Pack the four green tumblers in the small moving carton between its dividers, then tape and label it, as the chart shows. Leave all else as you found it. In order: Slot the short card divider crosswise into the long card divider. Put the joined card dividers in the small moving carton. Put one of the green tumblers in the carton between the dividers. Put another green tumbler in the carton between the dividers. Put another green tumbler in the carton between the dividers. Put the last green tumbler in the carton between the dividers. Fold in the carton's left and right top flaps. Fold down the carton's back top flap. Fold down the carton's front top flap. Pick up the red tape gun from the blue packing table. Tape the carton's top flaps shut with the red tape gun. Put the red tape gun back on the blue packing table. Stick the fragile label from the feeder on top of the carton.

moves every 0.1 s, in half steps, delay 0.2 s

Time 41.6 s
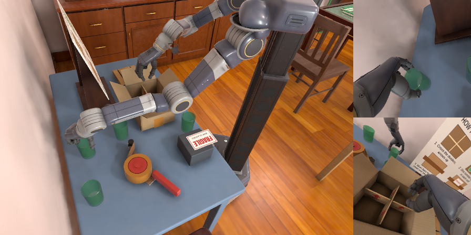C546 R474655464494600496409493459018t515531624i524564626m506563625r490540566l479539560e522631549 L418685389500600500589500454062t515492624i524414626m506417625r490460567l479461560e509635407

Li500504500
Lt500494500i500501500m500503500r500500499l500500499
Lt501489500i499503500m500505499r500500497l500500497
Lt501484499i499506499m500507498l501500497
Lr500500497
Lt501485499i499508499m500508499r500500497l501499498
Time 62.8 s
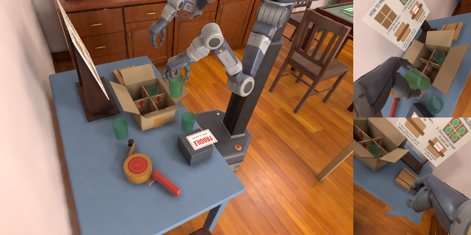C546 R482657544500600500416500446018t515531624i524564626m506563625r490540566l479539560e535636624 L505639442500600500600500491057t514489624i524418625m506417625r490457556l478458551e579647450

L410498546502520502500e447466489
L410498546500520502500
L410496546500518502500
L412500547500518502500
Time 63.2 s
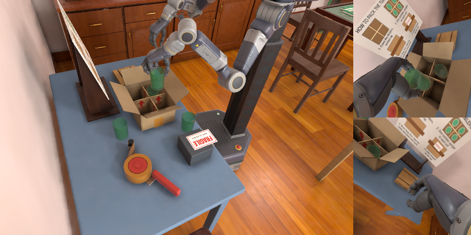C546 R482657544500600500416500446018t515531624i524564626m506563625r490540566l479539560e535636624 L485639453500600500597500476057t515490624i524418625m506417625r490457556l478458551e568640448

L420514542500520502500
L433532535500520502500
L461554520502518502500
L487568505502514502500
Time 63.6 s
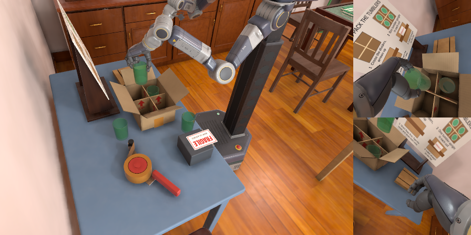C546 R482657544500600500416500446018t515531624i524564626m506563625r490540566l479539560e535636624 L466642463501600500592499462057t515490624i524418625m506417625r490457556l478458551e555632449

L500548498500508502500
hold
hold
hold
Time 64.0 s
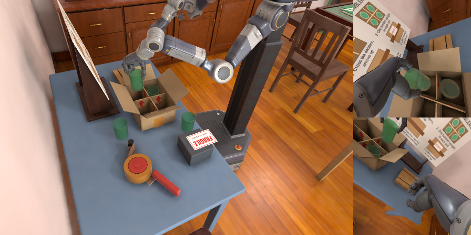C546 R482657544500600500416500446018t515531624i524564626m506563625r490540566l479539560e535636624 L462653465500600500589500454057t515490624i524418625m506417625r490457556l478458551e554633452

L502498498
hold
hold
L505498497
hold
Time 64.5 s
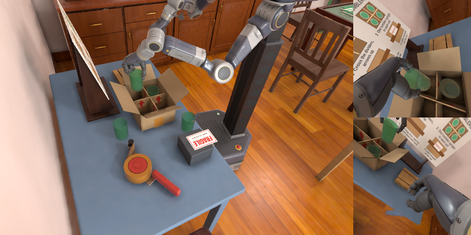C546 R482657544500600500416500446018t515531624i524564626m506563625r490540566l479539560e535636624 L462653465500600500589500454057t515490624i524418625m506417625r490457556l478458551e554633452

hold
hold
L501524504497500504500
L501552506495502505500
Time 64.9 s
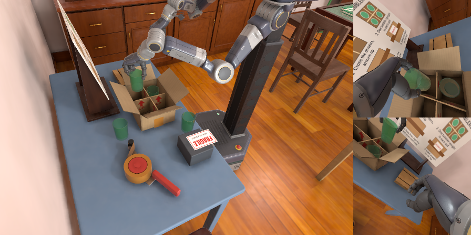C546 R482657544500600500416500446018t515531624i524564626m506563625r490540566l479539560e535636624 L462653464500600500589500454057t515490624i524418625m506417625r490457556l478458551e555633452

L503572505
L502580502
L502586500
L502582500
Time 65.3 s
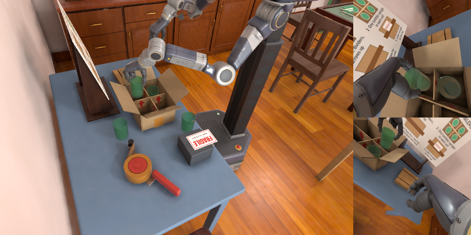C546 R482657544500600500416500446018t515531624i524564626m506563625r490540566l479539560e535636624 L462666465498600498588501453057t515490624i524418625m506417625r490457556l478458551e558637454

L504562501
L504540501
L502518500
L502504500
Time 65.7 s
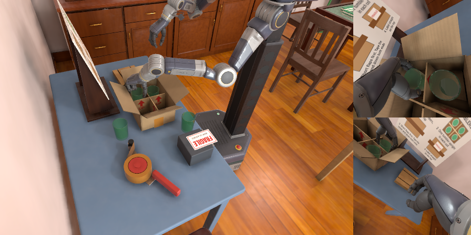C546 R482657544500600500416500446018t515531624i524564626m506563625r490540566l479539560e535636624 L462683465498600498588501453057t515490624i524418625m506417625r490457556l478458551e561642457

hold
hold
hold
hold
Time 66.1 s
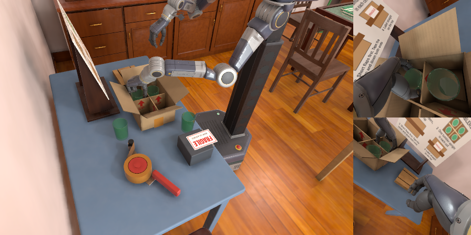C546 R482657544500600500416500446018t515531624i524564626m506563625r490540566l479539560e535636624 L462684465498600498588501453057t515490624i524418625m506417625r490457556l478458551e561642457

L502496500
hold
Lt500484499m501506499
L502496500
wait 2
L502498500t500492500i499504500m500504500
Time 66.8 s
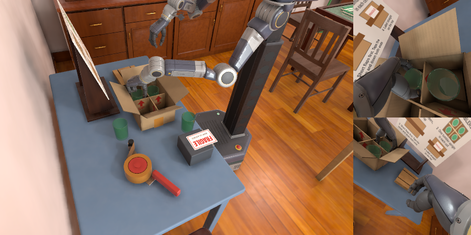C546 R482657544500600500416500446018t515531624i524564626m506563625r490540566l479539560e535636624 L462683465498600498588501453057t515490625i524418625m507417625r490457556l478458551e561642457

Lt501500500i499500500m500501500
Lt500501500i500498500m500499500
Lt500502500i500497500m500497500
Lt500502500i500497500m500497500
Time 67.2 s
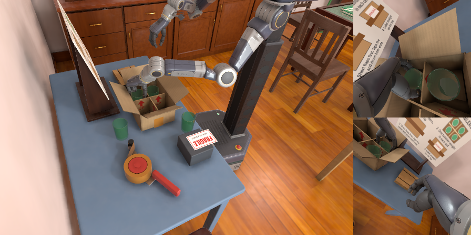C546 R482657544500600500416500446018t515531624i524564626m506563625r490540566l479539560e535636624 L462683465498600498588501453059t515491625i524418625m507416626r490457556l478458551e561642457

hold
hold
Lm500499500
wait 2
L502456500t500509500i500490500m500489499r500500503l500500502
L502412500t500510500i500489500m499485499r500502506l501502505e486480481
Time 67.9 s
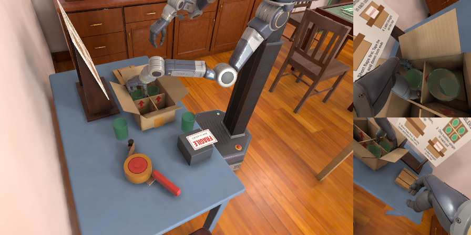C546 R482657544500600500416500446018t515531624i524564626m506563625r490540566l479539560e535636624 L462683465498600498588501453064t515493625i524414625m507414626r490457556l478458551e561642457

L502394498m499491500r500501503l501504504
L504398499500498500500m500499500r500503504l501502505
L502400498502488500500r500502504l500500503
L505408497502478498500m500502500r500501505l500499503
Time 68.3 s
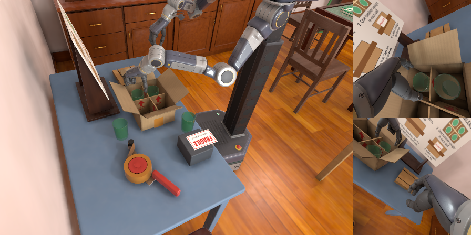C546 R482657544500600500416500446018t515531624i524564626m506563625r490540566l479539560e535636624 L462665465497600497588501453086t515503625i524404625m506401625r490459561l478461556e558637453

L519430490504470501500r500500502l500500502
L533456478504466501500t500499500r500499501
L548482467504464501500
L557494461504464501500l501500500
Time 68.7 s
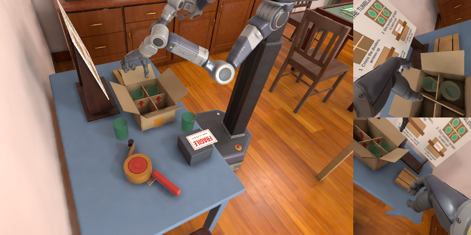C546 R482657544500600500416500446018t515531624i524564626m506563625r490540566l479539560e535636624 L463649464497600499594502467085t515503625i524404625m506403625r490460565l478460559e556635452

L562500458504466501500
L562500458504466499500
L560500459504466499500
L560500459504466501500
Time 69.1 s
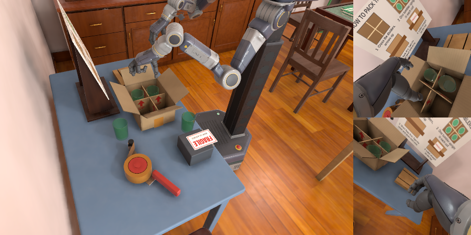C546 R483657544500600500416500446018t515531624i524564626m506563625r490540566l479539560e535636624 L475646456496600501600504494084t515502625i524404625m506403625r490460566l479461559e565642453

L560500459504466501500
L560498458502466498500
L562500458502464498500
L562500460504464501500
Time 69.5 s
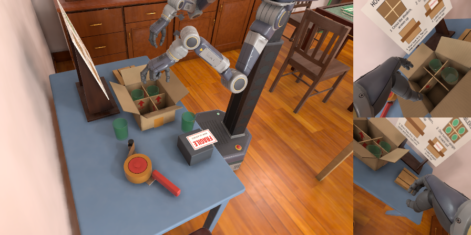C546 R482657544500600500416500446018t515531624i524564626m506563625r490540566l479539560e535636624 L488647447495600503598504521084t515502625i524404625m506403625r490460566l479461559e574648455

L560500459504466501500
L560500459504466501500
L560498459504466501500
L562500458504466499500e523508505
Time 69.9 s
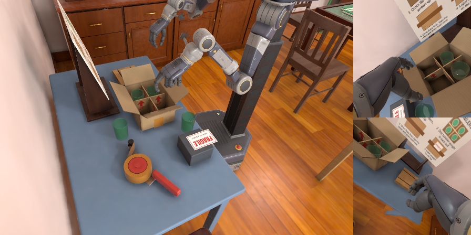C546 R483657544500600500416500446018t515531624i524564626m506563625r490540566l479539560e535636624 L501647438493600505588504546084t515502625i524404625m506403625r490460566l479461559e581652459

L560504459504466499500
L557512463502464500500
L550530468502464500500
L540552474504466501500
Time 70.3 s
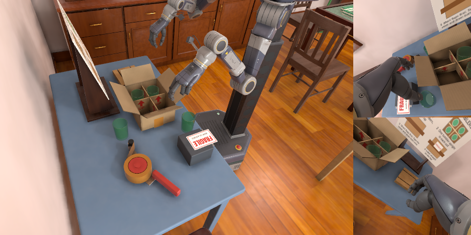C546 R483657544500600500416500446018t515531624i524564626m506563625r490540566l479539560e535636624 L514647429491599506573502568084t515502625i524404625m506403625r490460566l479461559e587654462

L524578485504472499500
L512590501502478498500
L513578533500486500500
L519556557500492502500
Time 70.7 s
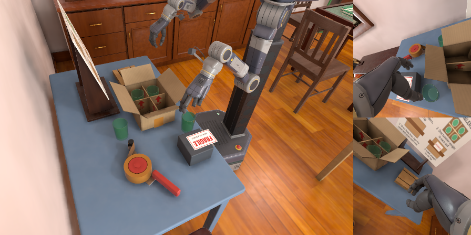C546 R483657544500600500416500446018t515531624i524564626m506563625r490540566l479539560e535636624 L523661423490599507552500586084t515502625i524404625m506403625r490460566l479461559e597658475

L515528544
hold
hold
hold
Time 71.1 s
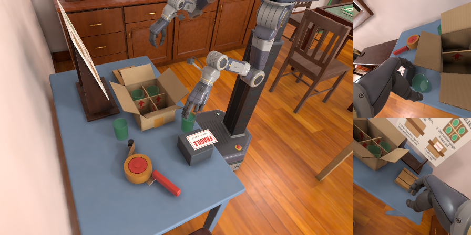C546 R483657544500600500416500446018t515531624i524564626m506563625r490540566l479539560e535636624 L526672431489599506547500588084t515502625i524404625m506404625r490460566l479461559e604658485

hold
hold
L502526500
L500554500498498498500
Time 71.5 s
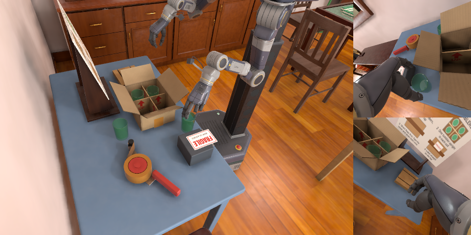C546 R482657544500600500416500446018t515531624i524564626m506563625r490540566l479539560e535636624 L525672431489599506547500588084t515502625i524404625m506404625r490460566l479461559e604658484

L502564500
L502556500500500500500
L502532500
L502508500
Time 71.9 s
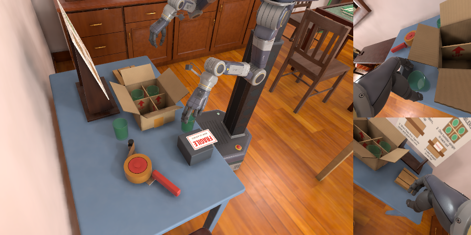C546 R483657544500600500416500446018t515531624i524564626m506563625r490540566l479539560e535636624 L525681431490599505546500589084t515502625i524404625m506404625r490460566l479461559e607658488

hold
hold
Lt500496500i500505500m500505500
hold
Li500505500m500505500
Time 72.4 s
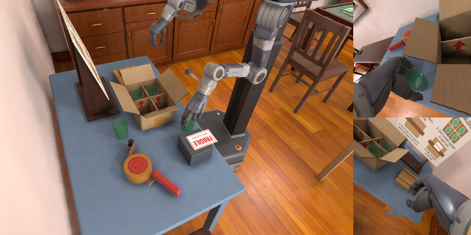C546 R483657544500600500416500446018t515531624i524564626m506563625r490540566l479539560e535636624 L525685431490599506546500589084t515502625i524404625m506404625r490460566l479461559e608658489

Lt500497500i500505500m500505500
Lt500497500i500505500m500505500
L502500500t500497500i500505500m500505500
Lt500497500i500505500m500505500
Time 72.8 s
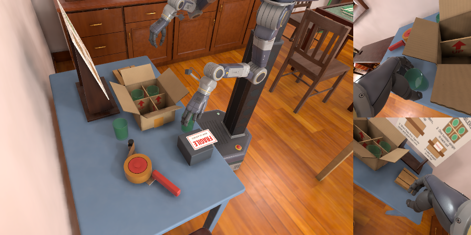C546 R482657544500600500416500446018t515531624i524564626m506563625r490540566l479539560e535636624 L525685431490599506546500589073t515498625i524410625m506410625r490460566l479461559e608658489

Lt500497500i500505500m500505500
Lt500497500i500505500m500505500
Lt500497500i500505500m500505500
Lt500497500i500505500m500505500
